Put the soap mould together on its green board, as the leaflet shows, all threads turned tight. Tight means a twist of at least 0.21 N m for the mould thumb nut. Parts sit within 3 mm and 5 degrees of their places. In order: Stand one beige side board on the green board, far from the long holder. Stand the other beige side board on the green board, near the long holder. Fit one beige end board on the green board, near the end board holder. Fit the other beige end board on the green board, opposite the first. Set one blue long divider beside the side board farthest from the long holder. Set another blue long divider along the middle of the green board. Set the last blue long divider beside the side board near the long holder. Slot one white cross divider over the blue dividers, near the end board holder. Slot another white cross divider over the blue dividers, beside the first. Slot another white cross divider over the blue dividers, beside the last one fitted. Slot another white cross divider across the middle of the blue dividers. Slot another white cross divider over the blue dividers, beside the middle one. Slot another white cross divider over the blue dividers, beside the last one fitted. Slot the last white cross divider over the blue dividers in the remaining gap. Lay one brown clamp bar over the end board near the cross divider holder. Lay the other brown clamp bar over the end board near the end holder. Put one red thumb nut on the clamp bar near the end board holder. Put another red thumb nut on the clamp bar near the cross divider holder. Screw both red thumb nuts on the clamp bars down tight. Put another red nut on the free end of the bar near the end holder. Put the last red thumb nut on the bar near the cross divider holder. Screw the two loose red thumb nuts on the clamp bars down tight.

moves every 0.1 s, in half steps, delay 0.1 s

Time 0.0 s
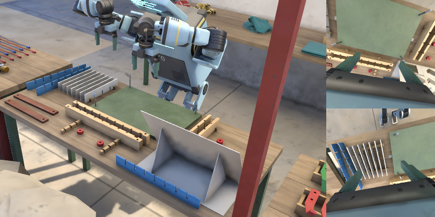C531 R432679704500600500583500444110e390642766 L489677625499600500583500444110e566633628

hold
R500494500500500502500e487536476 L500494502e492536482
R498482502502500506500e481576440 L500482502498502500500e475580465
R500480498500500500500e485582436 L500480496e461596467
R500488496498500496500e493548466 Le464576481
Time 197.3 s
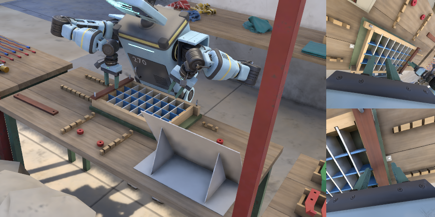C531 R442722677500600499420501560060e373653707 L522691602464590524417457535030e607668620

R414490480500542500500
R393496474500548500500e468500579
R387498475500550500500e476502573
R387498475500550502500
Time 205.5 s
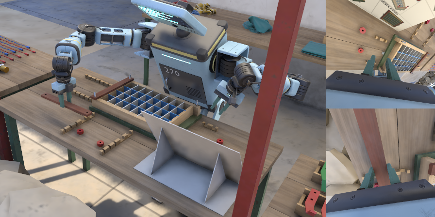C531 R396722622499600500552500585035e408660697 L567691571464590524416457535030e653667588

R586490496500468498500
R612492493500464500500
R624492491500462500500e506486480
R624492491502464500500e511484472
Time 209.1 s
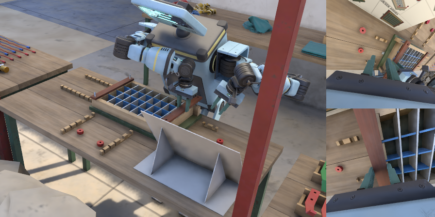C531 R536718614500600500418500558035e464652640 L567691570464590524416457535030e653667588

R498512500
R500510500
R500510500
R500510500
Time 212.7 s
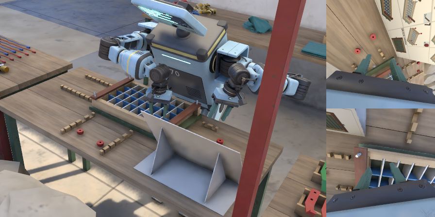C531 R503719599501600500402501519052e446657647 L568698565472596497408472472053e654668590

R385500449500456502500 L504520490502444488500
R387500447500456502500 L504522492504444488500
R387500447498456500500 L504522492508444488500
R387500447498456500500 L504520492508442490500
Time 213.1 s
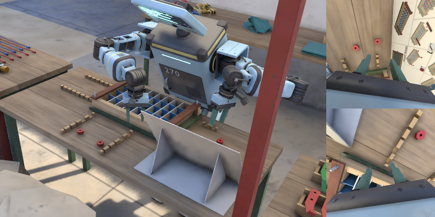C531 R478719587500600501401501486052e438660652 L568703563484598490427481435053e651669586

R393504450498452502500 L504520494508442490500e482500482
R409506458500448502500 L504520496510444490500
R425510466500456500500 L502518496510446492500
R441516471498472500500 L502520498510448494500
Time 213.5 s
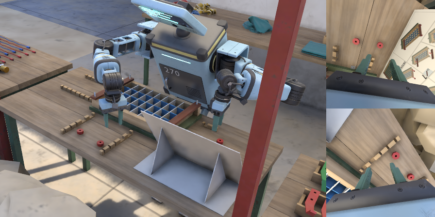C531 R455720577500600501412501452052e437663652 L569707562495600492460491409053e646669582

R451526475498486502500 L502522498510450496500
R457536477 L502528496510454498500
R470542485 L500540494506470498500
R484538492 L500556490502488498500
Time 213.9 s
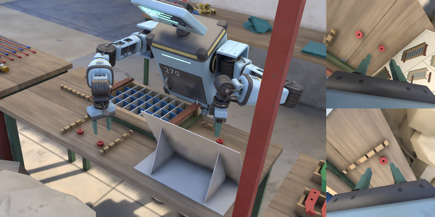C531 R445727572500600501417500444052e441667649 L569713561499600499495499400053e644671580

R494524496 L500564492
R498510500 L500566494500500502500
L500556496
L500542498
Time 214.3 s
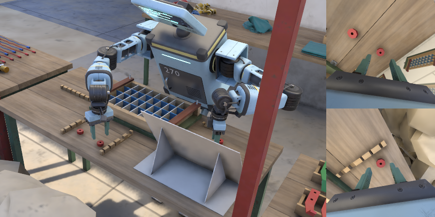C531 R443731572500600501417500444052e442671648 L569728560499600500497500400053e644675581

L500526498
L500510500
hold
hold
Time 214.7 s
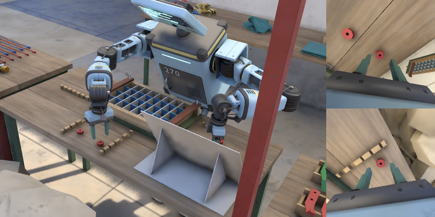C531 R443731572500600501417500444052e442670648 L569731560499600499497499400053e644676581

hold
R500516500500498500500 L498516502
R498534502 L496534502
R498544502 L496544502
R498544500 L498544500e494502496
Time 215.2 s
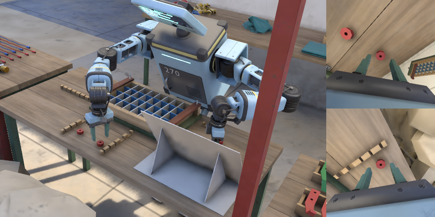C531 R443736572500600501417500444052e442674648 L569736560499600499497499400053e644677581

R500538500 L500538500e494500496
R502530500 L500528500e496504498
R500514500 L502516502e502506502
hold
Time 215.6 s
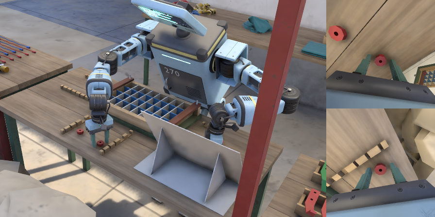C531 R443743572500600501417500444052e443677648 L568743560499600500497500400053e643678580

R500500500 L500500500
R500500500500500500460 L498498500500500500460
R500502500500500500460 L500500500500500500460
R500500500500500500460 L500500500500500500460
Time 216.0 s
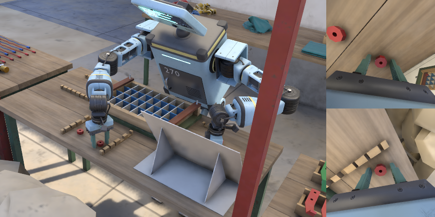C531 R443744572499600501417500444045e443677648 L569744560499600500497500400045e643678580

R500500500500500500462 L500500500500500500462
hold
hold
R500498500 L500498500
R500486500 L500486500
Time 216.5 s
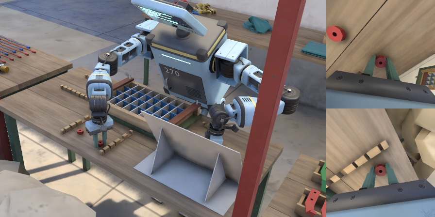C531 R443744572499600501417500444029e443677648 L569744560499600500497500400029e643678580

R500472500 L500472500
R500460500 L500460500
R500454500 L500456500
R500462500 L500464500
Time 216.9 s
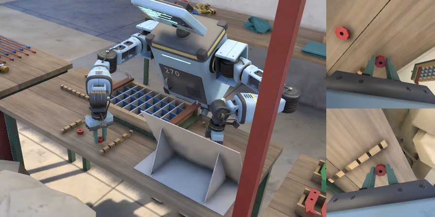C531 R443737572499600500417500443029e442674648 L569737560499600499497499400029e644677580

R500474500 L500476500
L500488500
R500496500 L500496500
R500500500
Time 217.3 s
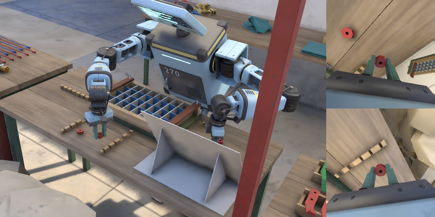C531 R443732572500600501417500444029e442671648 L569733560499600499497499400029e644676580

hold
B499500500
B491504500
B479509500
B470513500
B471512500
